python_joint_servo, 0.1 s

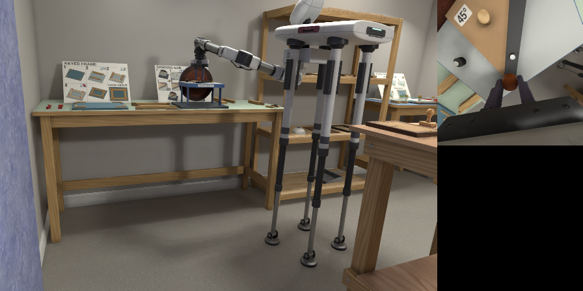R joints -81 105 80 71 78 104 48, 669 412 1017, 0 0 -100, -66 -75 0, 30. Torso joints 568. Base. Camera -1113 1621 1111, 76 -60 -25, -61 -79 5
arm.servo_j([-1.415, 1.836, 1.404, 1.247, 1.365, 1.813, 0.838])
arm.gripper.move(0.030)
torso.move(0.568)
base.move(0.000, 0.000, 0.000)

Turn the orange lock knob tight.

arm.servo_j([-1.413, 1.818, 1.376, 1.248, 1.386, 1.828, 1.330])
arm.gripper.move(0.000)
